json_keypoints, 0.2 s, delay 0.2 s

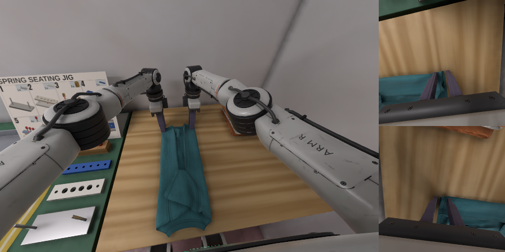R 615 -77 775, -9 3 -100, -100 -1 9, 32. L 611 70 775, -9 -4 -100, 100 1 -9, 29. Base. Head -7 46. Camera 150 -10 1247, 69 -8 -72, -12 -99 0
{"right": {"points": [625.3, -81.5, 894.5, 640.6, -77.1, 772.8, 589.2, -77.6, 777.3]}, "left": {"points": [621.8, 74.8, 894.3, 635.8, 70.4, 772.7, 586.9, 69.9, 777.0]}, "base": [0.0, 0.0, 0.000], "head": [-0.121, 0.800]}

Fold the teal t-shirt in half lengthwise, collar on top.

{"right": {"points": [624.4, -81.4, 893.0, 635.8, -76.9, 771.5, 590.3, -77.1, 775.8]}, "left": {"points": [621.6, 73.2, 892.5, 633.2, 69.3, 771.0, 587.3, 68.8, 775.3]}, "base": [-0.1, 0.0, 0.000]}
